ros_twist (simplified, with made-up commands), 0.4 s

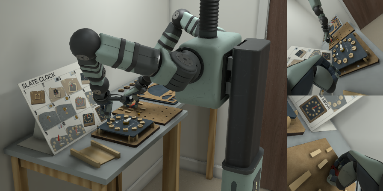R 523 -260 9, -1 0 -100, 99 16 -1, 4, tips 14 27 91, 15 51 92, 6 37 62, -8 34 55. L 404 112 111, 0 1 -100, -42 91 0, 0, tips 18 -37 67, 14 -40 105, 5 -36 62, -8 -34 55. Base. Camera -424 1337 741, 45 -83 -34, -88 -48 0

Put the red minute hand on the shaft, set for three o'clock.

right_twist: {linear: {x: 0.001, y: -0.001, z: 0.009}, angular: {x: 0.00, y: 0.00, z: 0.00}}
right_gripper: {position: 0.000}
right_thumb: {thumb_x: 0.003, thumb_y: 0.010, thumb_z: -0.001}
right_index: {index_x: 0.003, index_y: -0.008, index_z: -0.005}
right_middle: {middle_x: 0.000, middle_y: 0.000, middle_z: -0.012}
right_ring: {ring_x: 0.000, ring_y: 0.000, ring_z: -0.010}
left_twist: {linear: {x: 0.000, y: 0.000, z: 0.000}, angular: {x: 0.00, y: 0.00, z: 0.00}}
left_gripper: {position: 0.000}
left_thumb: {thumb_x: 0.000, thumb_y: 0.000, thumb_z: 0.000}
left_index: {index_x: 0.000, index_y: 0.000, index_z: 0.000}
left_middle: {middle_x: 0.000, middle_y: 0.000, middle_z: 0.000}
left_ring: {ring_x: 0.000, ring_y: 0.000, ring_z: 0.000}
cmd_vel: {linear: {x: 0.000, y: 0.000}, angular: {z: 0.000}}
